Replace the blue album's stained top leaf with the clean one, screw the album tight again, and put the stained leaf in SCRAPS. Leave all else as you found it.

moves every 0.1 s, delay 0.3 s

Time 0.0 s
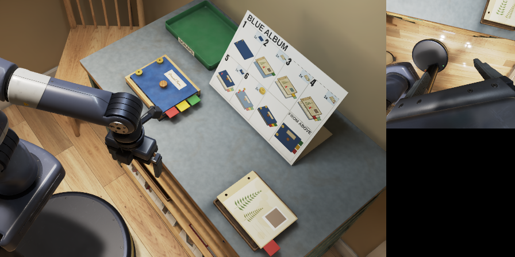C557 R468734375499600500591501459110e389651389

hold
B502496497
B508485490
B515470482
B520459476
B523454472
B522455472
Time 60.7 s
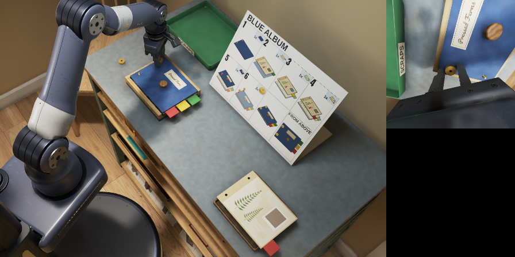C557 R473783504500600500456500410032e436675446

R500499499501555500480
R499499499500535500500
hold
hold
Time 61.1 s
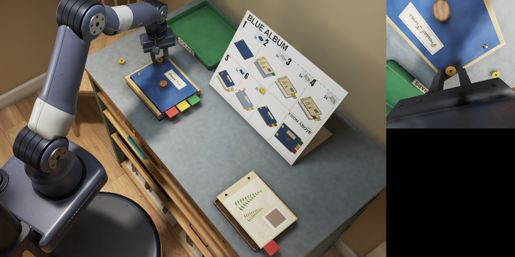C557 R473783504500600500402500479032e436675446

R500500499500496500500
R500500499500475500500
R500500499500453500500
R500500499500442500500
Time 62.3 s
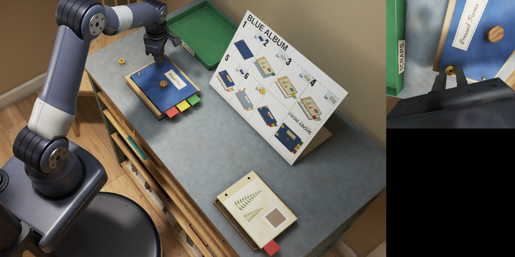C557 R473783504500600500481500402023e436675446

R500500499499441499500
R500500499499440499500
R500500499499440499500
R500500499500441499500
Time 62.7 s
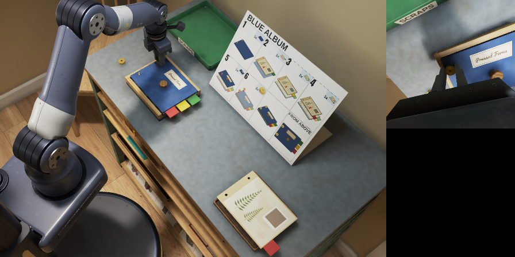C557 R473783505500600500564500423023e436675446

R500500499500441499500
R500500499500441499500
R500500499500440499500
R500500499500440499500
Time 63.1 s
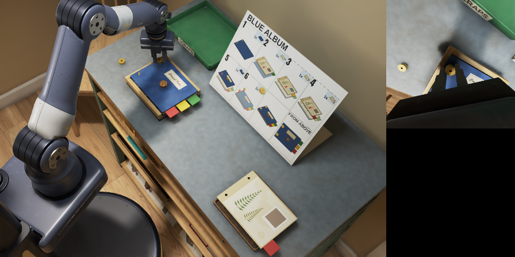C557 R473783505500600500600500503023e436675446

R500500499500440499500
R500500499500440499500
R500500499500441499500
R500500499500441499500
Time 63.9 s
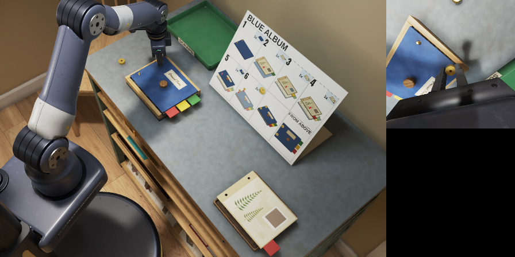C557 R473783504499600500476500597023e437675446

hold
hold
hold
R500500499500525500500
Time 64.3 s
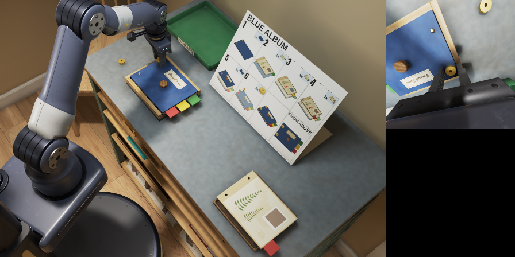C557 R473783504500600500447500585032e436675446

R500500499500550500500
R499499499500558500500
R499499499500559501500
R500499499501560501500
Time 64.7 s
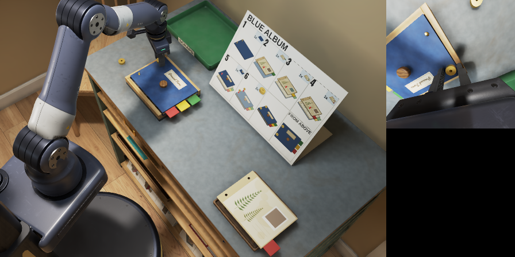C557 R473783504500600500471500596032e436675446

R500499499500559500500
R500499499500559500500
R500500500500559500500
R500500499501560501500
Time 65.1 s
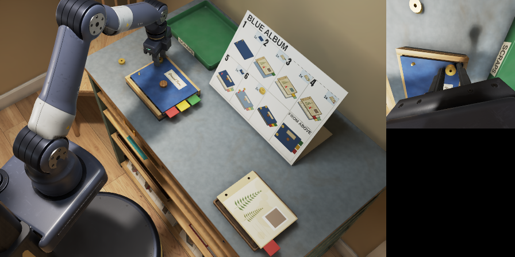C557 R473783504500600500556500583032e436675446

R500499499501560501500
R500499499500560500500
R500499499500560500500
R499499499501559501500
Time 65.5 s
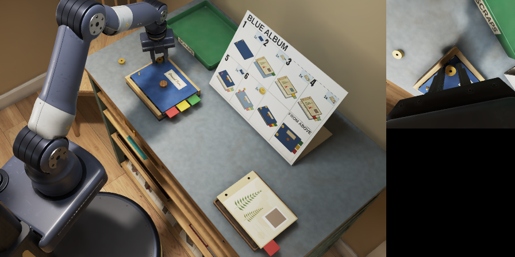C557 R473783504500600500600500509032e436675446

R500499499501560501500
R500499499500559501500
R500500499500559500500
R500500499500559500500
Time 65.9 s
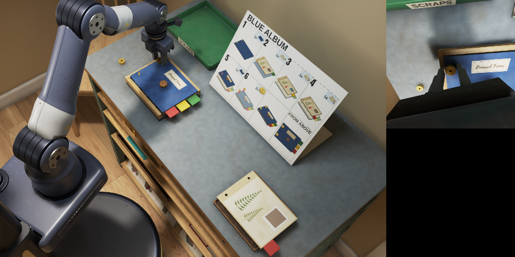C557 R473783505500600500569500428032e436675446

R499499499501559500500
R500499499501560500500
R500499499501560501500
R500499499500560501500
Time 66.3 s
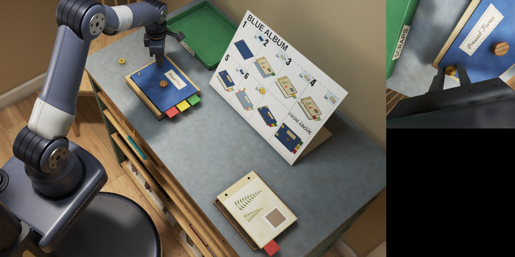C557 R473783505500600500488500401032e436675446

R499499499500559501500
R499500499500559500500
R500499499500555500480
R500499499501535500500
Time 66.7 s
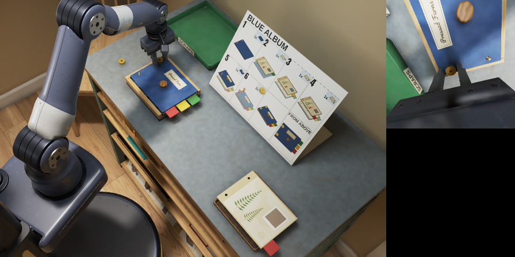C557 R473783504500600500415500448032e437675446

R500499499501513500500
hold
R500499499500496500500
R500499499500475500500
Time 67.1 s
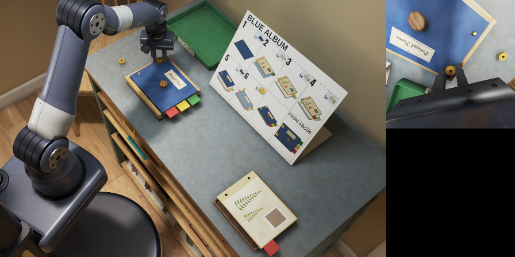C557 R473783505500600500400500509024e436675446

R500499499500453499500
R500499499500442499500
R500499499500441499500
R500499499500440499500
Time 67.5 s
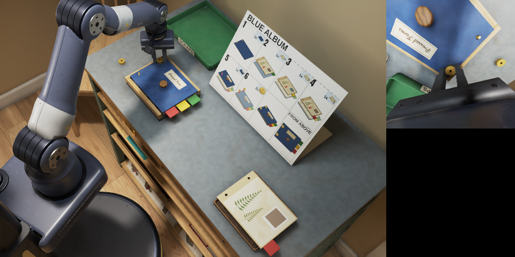C557 R473783505500600500401500484024e436675446

R500499499500440499500
R500499499500440499500
R500499499500440499500
R500499499500441499500
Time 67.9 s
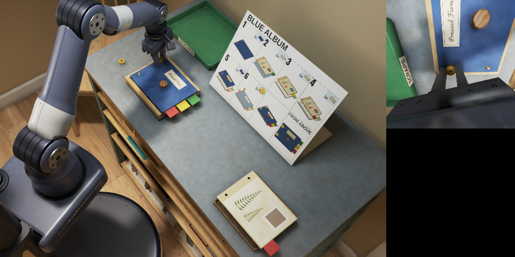C557 R472783505500600500450500413024e436675446

R500499499500441499500
R500499499500440499500
R500499499500440499500
R500499499499441499500
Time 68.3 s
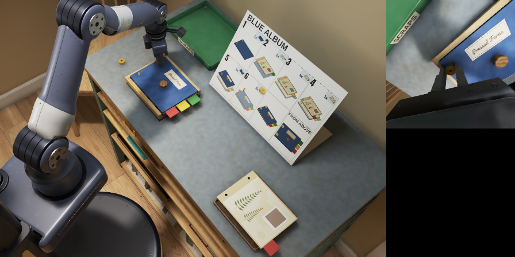C557 R472783504500600500536500407024e436675446

R500499499499440499500
R500499499500441499500
R500499499500440499500
R500499499500441499500
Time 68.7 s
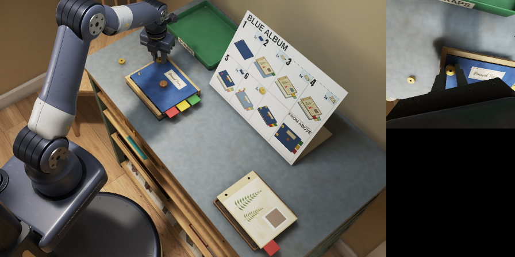C557 R473783504500600500595500469024e436675446

R500499499500441499500
R500499499500441500500
R500499499499441500500
R500500499500440499500
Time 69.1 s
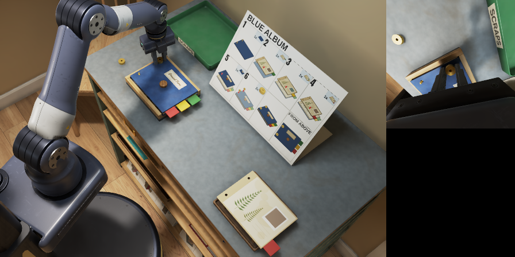C557 R473783504500600500583500555024e436675446

R500499499500441499500
R500499499500441499500
R500498499500445500500
R499497499500465500500
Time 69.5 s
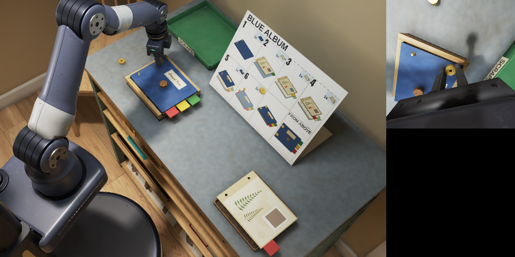C557 R473782504500600500509500600024e436675446

R500497499500487500500
R500498499
hold
hold
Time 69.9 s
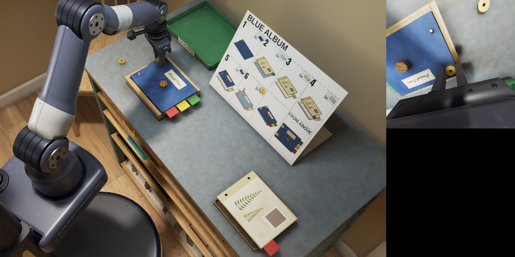C557 R473782504500600500448500585024e436675446

R500496499500501500500
R499493500500505500500
R496491503500517500500
R493490507501530500500
R489493513501541500500
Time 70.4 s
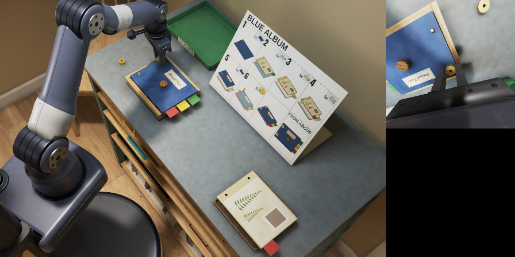C557 R473781505500600500449500586024e436674445

R484497517500547501500
R482500519500550501500
R482500520500551500500
R483505519500551500500
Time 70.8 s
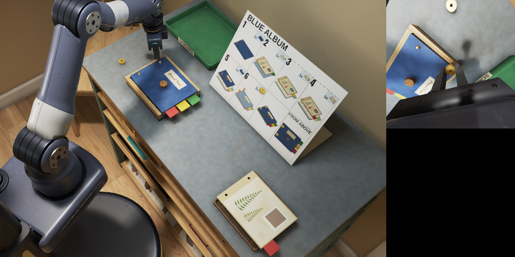C557 R469778509500600500496500600024e434674446

R485510517501551501500
R490517511501551501500
R495523505501550501500
R498526502500544500500
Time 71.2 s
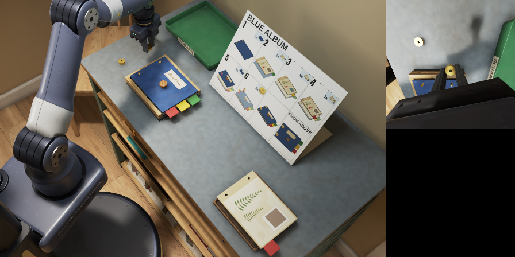C557 R461780518500600500566500575024e431677451

R499525500500535500500
R500520499501521500500
R500514498501509500500
R500507498
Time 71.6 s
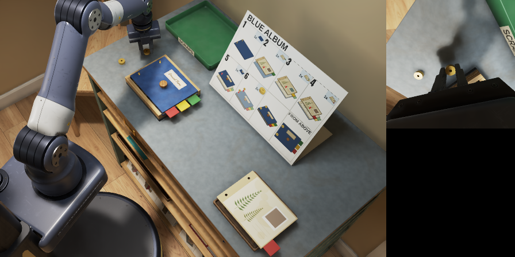C557 R459790520500600499599500516024e431682456

hold
R500500499500500500500
hold
R500500499500500500512
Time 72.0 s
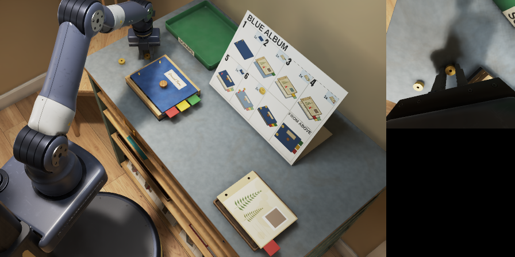C557 R459795520500600500600500502024e432685458

hold
hold
hold
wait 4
R500492499
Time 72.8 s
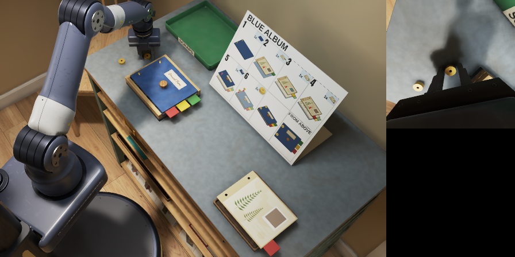C557 R459796520500600500600500502036e432686458

R500483499
R500473499500502500500
R500467498500505500500
R503466494500509500500
R506471487500513500508
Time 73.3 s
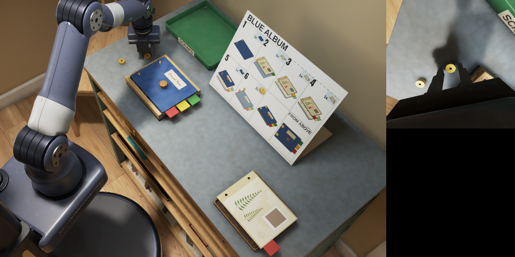C557 R459791520500600500600500502036e432684457

R511481476500519500500
R515490466500524500500
R519496458500527501500
R522498454500529501500
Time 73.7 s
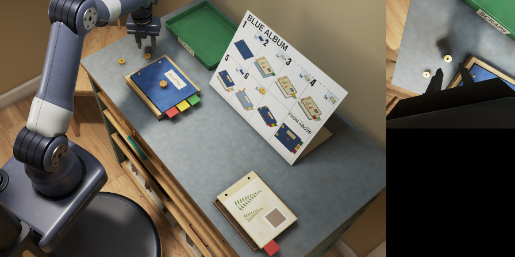C557 R461778517500600500599500486044e430677451

R523498452500528500500
R521498453500526500500
R519499458500522500500
R516499466500517500500
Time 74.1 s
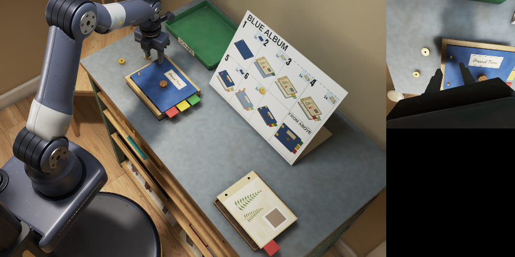C557 R470776499500600500585500447044e433670441

R511499475499512500500
R507499483499507500500
R504500491
R501500496500501500500
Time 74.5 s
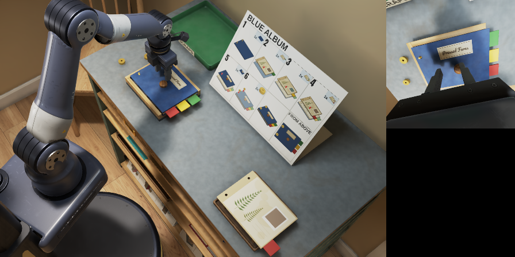C557 R478776482500600501565501424044e435665432

hold
hold
hold
hold
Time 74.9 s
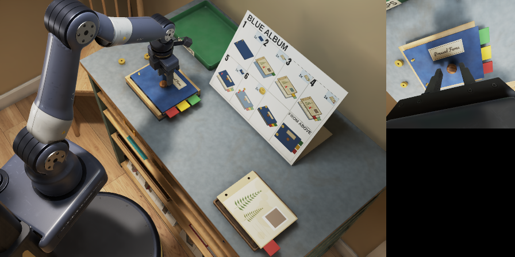C557 R479776479500600500561500421044e436664429

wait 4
R498507497500500499496
R496515496
R495517495
R496514496
R497507497
hold
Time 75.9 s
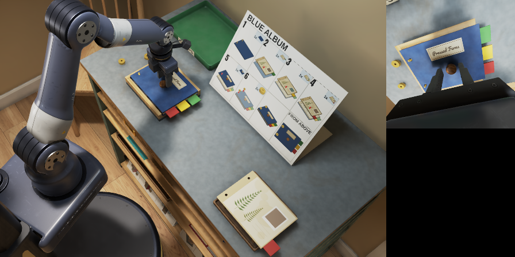C557 R478779478500600500561500421040e436665430

hold
R500500499500500500470
hold
hold
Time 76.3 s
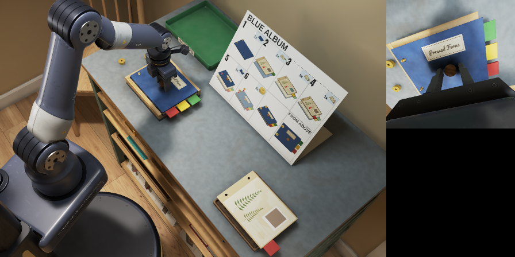C557 R477783477500600500561500421040e437665431

hold
hold
hold
R500490500
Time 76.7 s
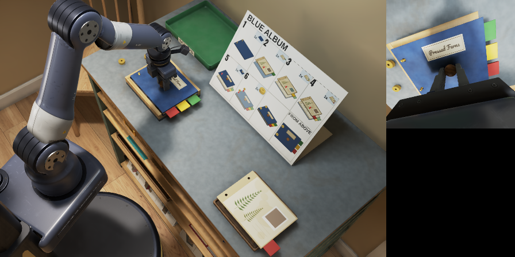C557 R477783477500600500561500421027e437665431

R500481499
R503480495
R507485489
R514490480
R519496472
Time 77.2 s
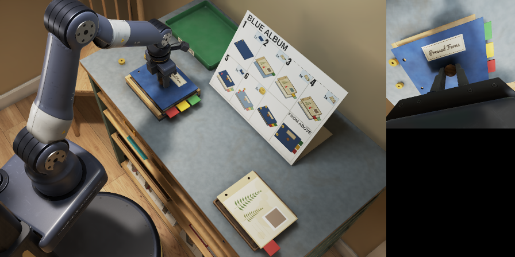C557 R477778477501600500561500421027e436664430

R525499464
R529499458
R531499455
R531500454
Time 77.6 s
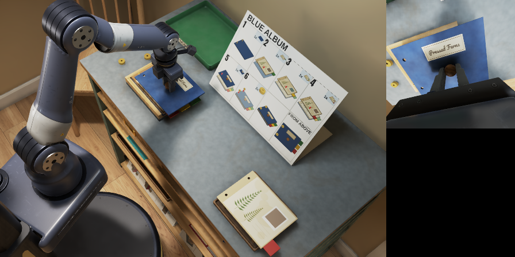C557 R484776467500600500561500421027e437662424

R532500454
R532499454
R531499455
R530499457
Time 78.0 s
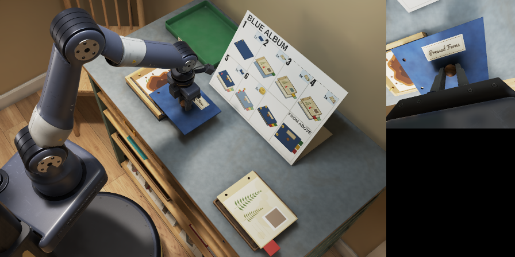C557 R498776448500600501561500421027e442661416

R526502463
R520505470
R513514480
R507524489
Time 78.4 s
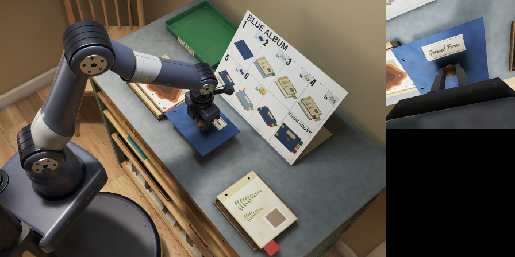C557 R511776430500600501561501421027e449663408

R503531496
R500532499
R499526500
R499517500
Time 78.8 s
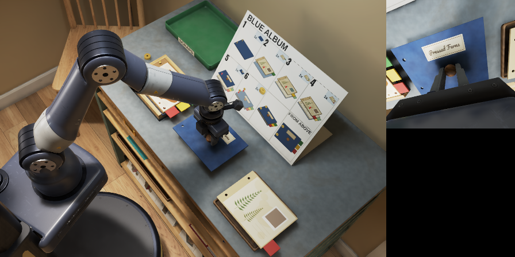C557 R516784422500600500561500421027e455667406

R499508500
hold
hold
hold
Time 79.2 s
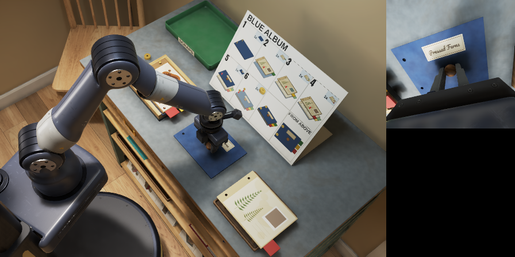C557 R516794422500600500561500421027e462672407

hold
R499499500
R499499501
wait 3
R499500499500500500515
hold
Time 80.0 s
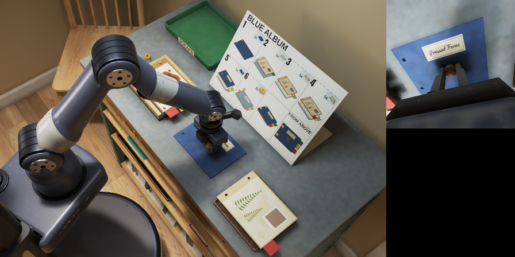C557 R516794423500600500561500421027e462672407

hold
R500499500
hold
hold
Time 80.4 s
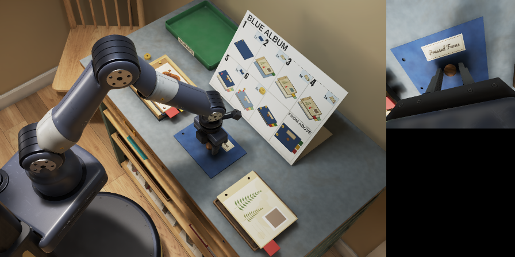C557 R516794422500600500561500421042e462672407

hold
R499492500
R499483500500501500500
R497475502500505500500
R494472505500510500504
R486477512500521500500
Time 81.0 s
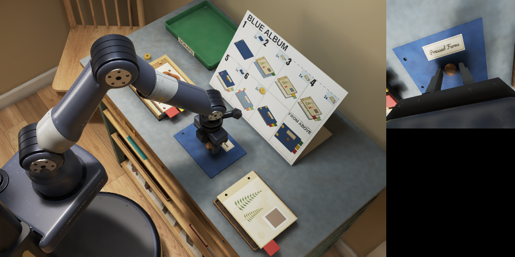C557 R516792423500600500561500421042e461672407

R478485519500532500500
R470493527500543500500
R465498533501551500500
R462500536501554501500
